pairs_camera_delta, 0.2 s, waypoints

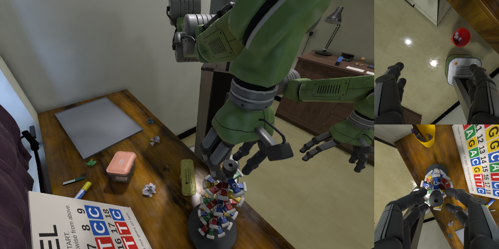R 85 81 339, -3 78 63, -96 16 -25, 36, tips 19 -26 146, 18 26 146, -18 26 147, -18 -26 147. L 466 113 559, -3 78 63, -96 -20 19, 126, tips 18 74 147, 18 -74 147, -18 -74 147, -18 74 147. Base. Camera 579, 3 -78 -63

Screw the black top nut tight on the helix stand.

R: position x=+1 y=+0 z=+0 rotation rx=+0.1 ry=+0.0 rz=+0.1 grip=-1 thumb thumb_x=+0 thumb_y=+0 thumb_z=+0 index index_x=+0 index_y=+1 index_z=+0 middle middle_x=+0 middle_y=+0 middle_z=+0 ring ring_x=+0 ring_y=+0 ring_z=+0 | L: position x=+0 y=+0 z=+0 rotation rx=-0.1 ry=+0.1 rz=-0.1 | base forward=+0 left=+0 turn_left=+0.0
